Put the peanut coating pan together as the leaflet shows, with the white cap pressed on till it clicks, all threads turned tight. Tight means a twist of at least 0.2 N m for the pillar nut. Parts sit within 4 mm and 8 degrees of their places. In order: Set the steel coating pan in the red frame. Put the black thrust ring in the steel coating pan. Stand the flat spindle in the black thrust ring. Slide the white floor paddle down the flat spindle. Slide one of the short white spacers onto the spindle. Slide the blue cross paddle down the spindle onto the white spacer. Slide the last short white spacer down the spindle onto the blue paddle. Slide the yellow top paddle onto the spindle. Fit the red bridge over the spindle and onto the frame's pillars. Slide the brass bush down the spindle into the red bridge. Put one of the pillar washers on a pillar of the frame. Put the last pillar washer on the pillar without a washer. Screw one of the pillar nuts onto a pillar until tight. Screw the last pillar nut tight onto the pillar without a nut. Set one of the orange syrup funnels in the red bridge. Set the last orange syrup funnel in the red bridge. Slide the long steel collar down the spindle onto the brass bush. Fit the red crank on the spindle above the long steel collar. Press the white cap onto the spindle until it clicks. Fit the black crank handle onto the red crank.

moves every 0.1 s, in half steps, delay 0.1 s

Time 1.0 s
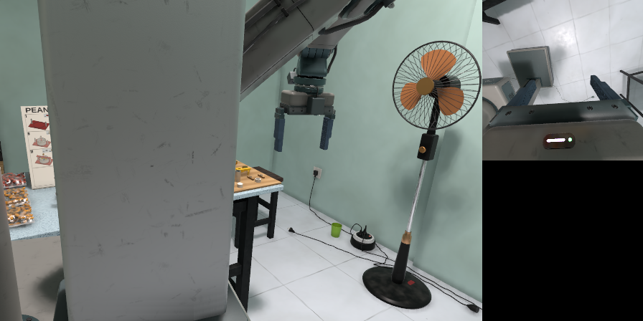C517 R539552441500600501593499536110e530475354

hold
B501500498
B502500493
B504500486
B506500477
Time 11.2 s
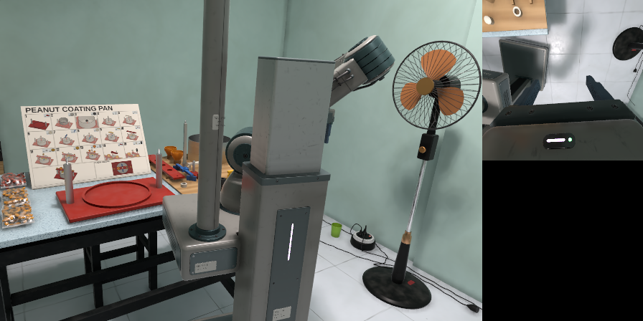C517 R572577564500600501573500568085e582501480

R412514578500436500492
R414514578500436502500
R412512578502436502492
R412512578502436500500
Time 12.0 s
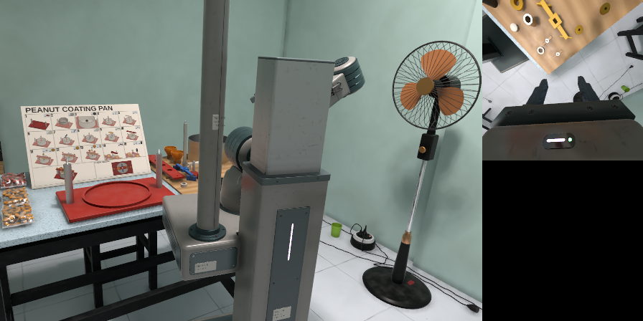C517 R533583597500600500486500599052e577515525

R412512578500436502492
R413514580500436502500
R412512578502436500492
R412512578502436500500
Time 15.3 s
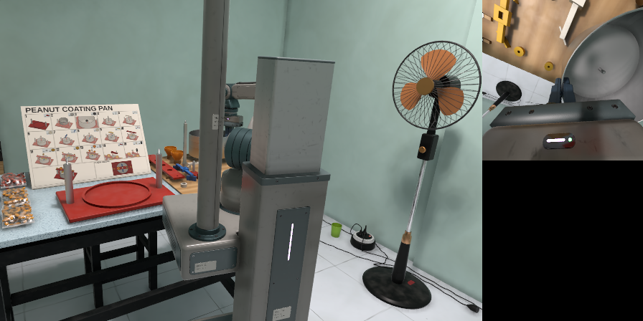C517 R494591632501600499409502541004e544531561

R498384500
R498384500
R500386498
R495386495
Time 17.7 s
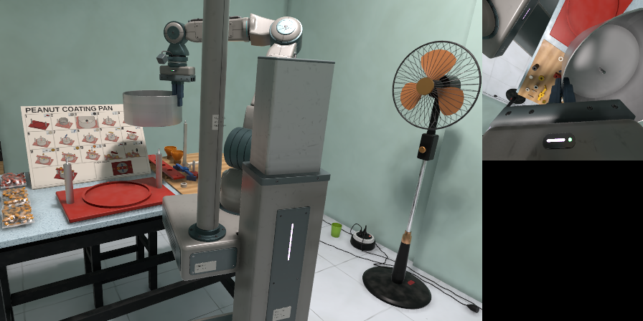C517 R445547539502600500404502529004e532486527

R447500404501496504500e462478482
R447508408501496506500
R450522411501496504500
R456544420
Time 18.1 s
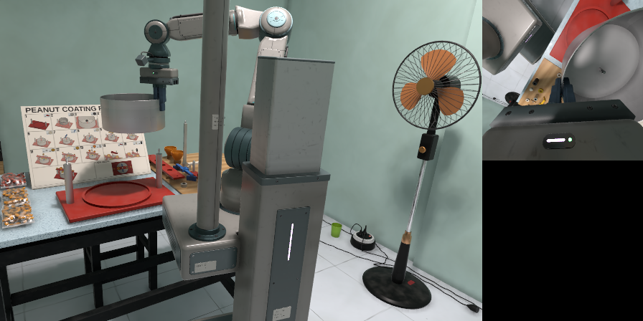C517 R434551519502600500404502527004e522480522

R463566438501498504500e456490490
R477582459501498506500
R486592478
R494596491
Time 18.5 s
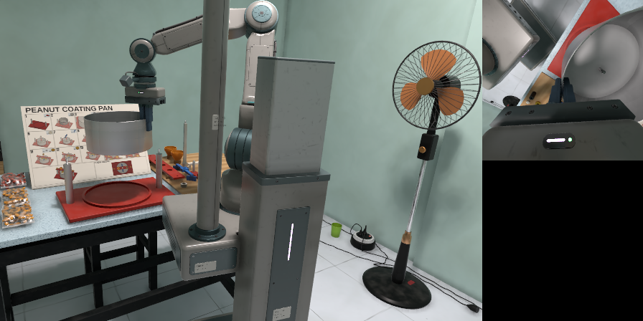C517 R430568511502600500403502525004e511478520

R498596500e463510519
R499594504e460516527
R498588502e458518528
R498568502e467514520
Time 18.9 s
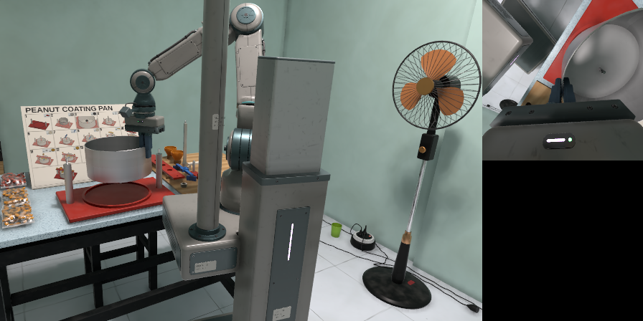C517 R430589510502600500403502526004e501482525

R498546502e478510512
R498522502e492504503
Re501498496
hold
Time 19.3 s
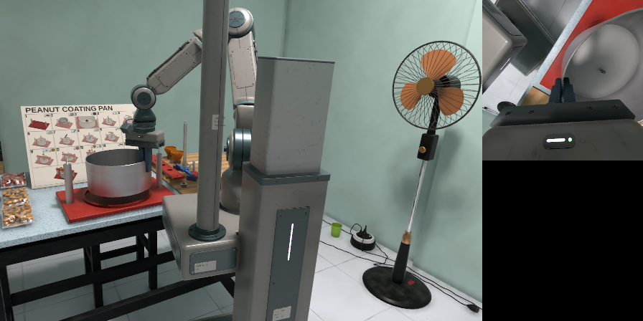C517 R430595511502600500403501526004e497483527

hold
R500496500501500506500
hold
hold
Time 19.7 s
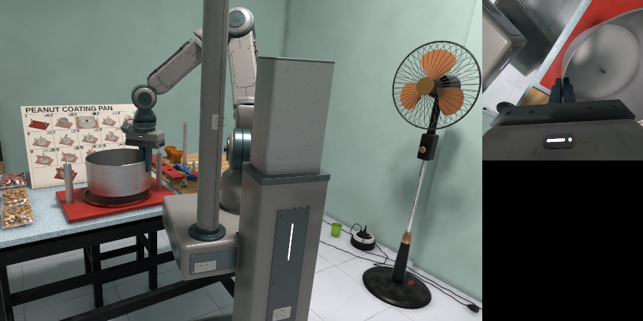C517 R430595511500600500403500525004e498483527

hold
R494506501501500506500e500510512
R490516502501498508500e495522527
R490520502501498508500e495532541
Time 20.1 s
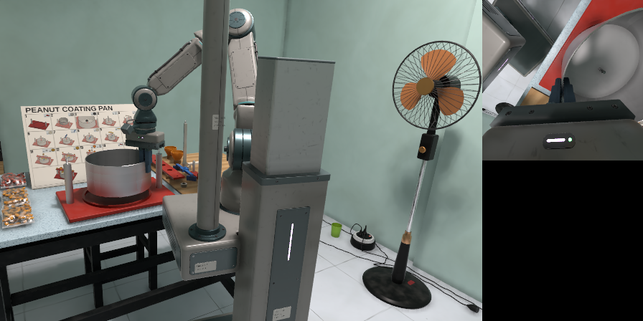C517 R428598511499600500403499525004e497486530

R490516500499498508500e498538549
R492514501e500538545
R496512501501500506500e500532535
R500508500e501528528
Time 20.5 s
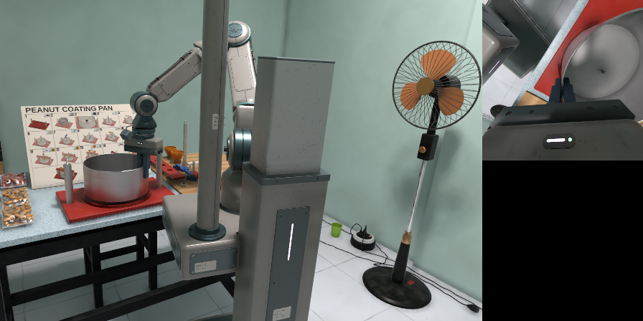C517 R427602511498600500403498525004e496493540

R500508500e501530528
R498510502e501532528
R498508500e500528524
R500502500e502516514
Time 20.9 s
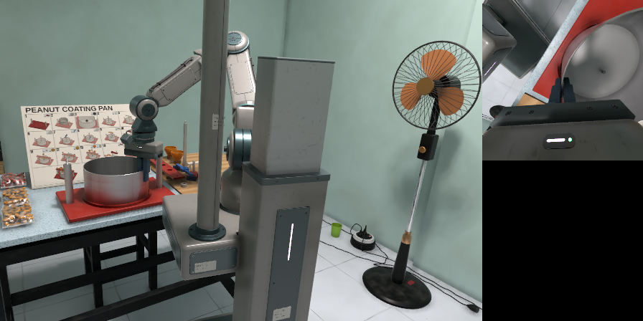C517 R427604511497600501403497525004e495500547

Re499508506
hold
hold
R498502500500500500516
hold
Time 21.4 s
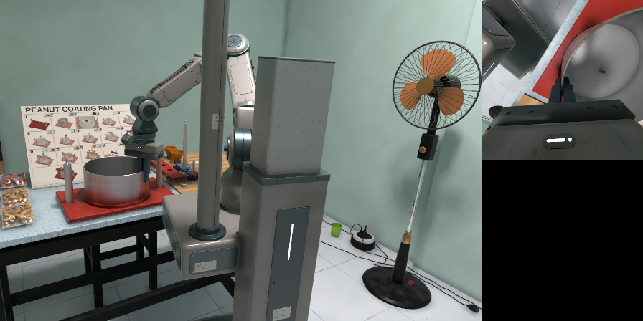C517 R427604511497600501403497524020e495501548

R500502500
hold
hold
hold
R502484500
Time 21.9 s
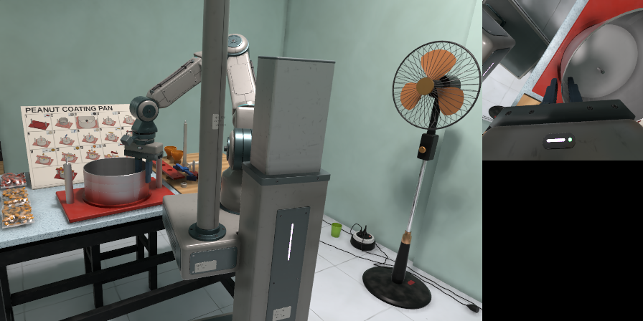C517 R427605511497600501403497525020e495501548

R500466500
R500442500
R500422500
R502402502
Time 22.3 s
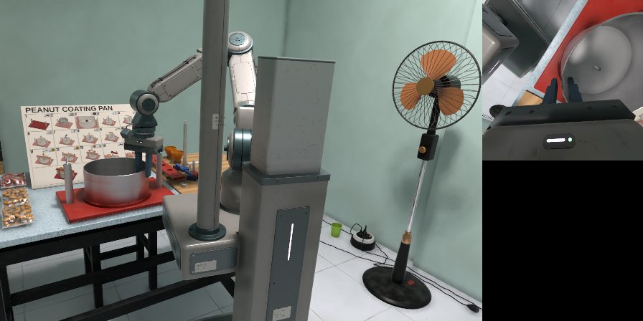C517 R427595511497600501403497525020e501497545

R505392507498504498503
R523410537498518498500e568486484
R542440568500534498504e583494487
R557474592500546498500e587498487
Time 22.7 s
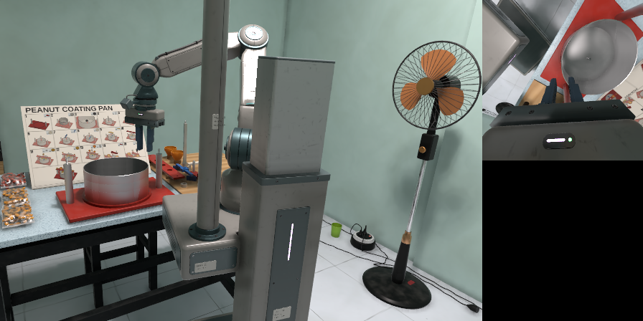C517 R430575516497600500406497533028e516493541

R562496601500550500505e581504488
R565508606500552500500
R565512606500552498504
R563510605500552498500
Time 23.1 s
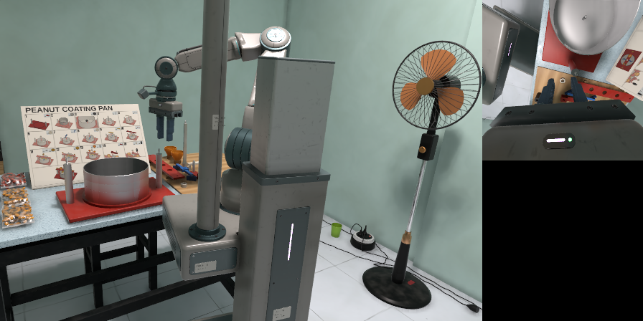C517 R446575541497600501428498569036e532494538

R563510607500552498504
R565510606502552498500e539508491
R565510604502552500504
R565510604500552500500
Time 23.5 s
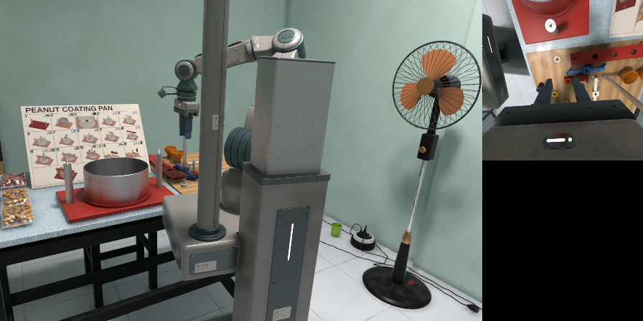C517 R459577564498600501459498591044e541496536

R563514605500550498504
R560526599500548498500
R554542590502544500500
R543562574502536500500
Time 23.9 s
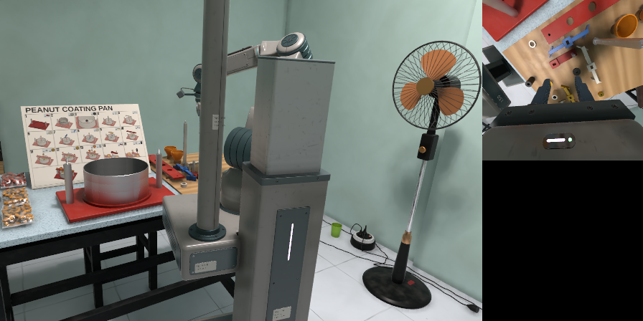C517 R473583585499600501494499600048e544499539

R532580555502526500500
R518592531500516500500
R509596515500508500500
R501596506
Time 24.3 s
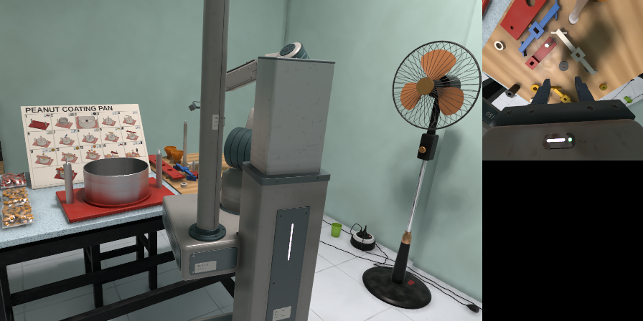C517 R478602593500600500508500600048e544508547

R498588502
R498566498
R500544498
R500522498
